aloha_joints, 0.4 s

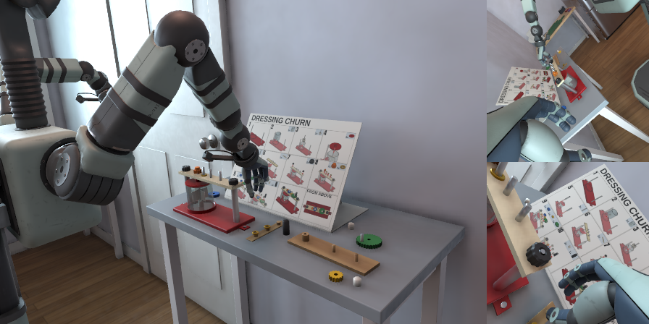R joints 154 28 9 124 9 6 -35, 494 -210 111, 5 1 -100, 95 32 5, 26, tips 13 20 105, 20 59 105, 6 59 105, -8 34 55. L joints 168 46 1 89 32 -73 -122, 423 377 230, 0 0 -100, -16 99 0, 35, tips 13 -15 104, 20 -63 105, 5 -63 105, -8 -34 56. Torso joints 681. Base. Camera -184 -902 469, 66 70 -27, 72 -69 -7
[2.937, 0.811, 0.017, 1.556, 0.559, -1.279, -2.137, 0.44, 0.013, -0.015, 0.104, 0.020, -0.063, 0.105, 0.005, -0.063, 0.105, -0.008, -0.034, 0.056, 2.682, 0.482, 0.153, 2.162, 0.151, 0.106, -0.603, 0.33, 0.013, 0.020, 0.105, 0.020, 0.059, 0.105, 0.006, 0.059, 0.105, -0.008, 0.034, 0.055, 0.681, 0.000, 0.000, 0.000]

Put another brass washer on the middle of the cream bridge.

[2.940, 0.812, 0.015, 1.558, 0.559, -1.279, -2.138, 0.44, 0.013, -0.015, 0.105, 0.020, -0.063, 0.105, 0.005, -0.063, 0.105, -0.008, -0.034, 0.056, 2.492, 0.583, 0.076, 2.103, 0.024, 0.213, -0.807, 0.32, 0.013, 0.020, 0.105, 0.020, 0.058, 0.105, 0.006, 0.059, 0.105, -0.008, 0.034, 0.055, 0.681, 0.000, 0.000, 0.000]
